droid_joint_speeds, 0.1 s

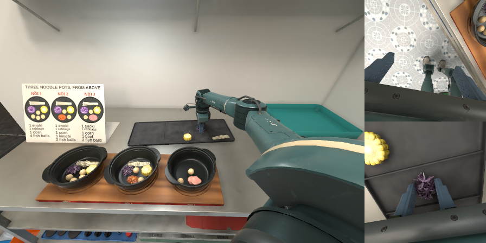R joints 72 47 -81 34 -93 77 -70, 548 -537 18, 2 -1 -100, 83 -56 2, 35. L joints 105 47 -94 87 -80 97 -139, 508 259 242, 0 0 -100, 0 -100 0, 110. Torso joints 380. Base. Head -38 35. Camera 99 -54 526, 65 -51 -57, -62 -79 0

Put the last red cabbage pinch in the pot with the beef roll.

[0.19, 0.32, -0.02, 0.62, -0.07, 0.23, 0.32, 0.72, 0.00, 0.01, 0.00, 0.02, 0.00, 0.00, 0.01, 0.00, 0.000, 0.000, 0.000, 0.00, 0.00, 0.00]
